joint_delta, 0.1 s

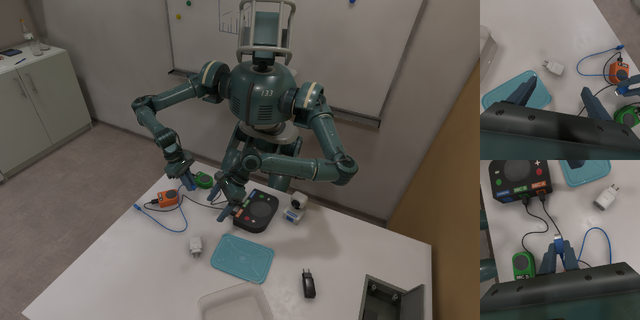R joints 72 42 -72 103 -89 76 -32, 457 -87 122, 1 43 -90, 100 -1 1, 15. L joints 76 37 -74 105 -115 68 27, 536 66 160, 44 -36 -82, -64 -76 -1, 87. Torso joints 242. Base. Camera 1086 403 907, -70 -32 -64, -44 90 3

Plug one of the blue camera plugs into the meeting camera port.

R500500500500499500500485 L500500500500501500500500
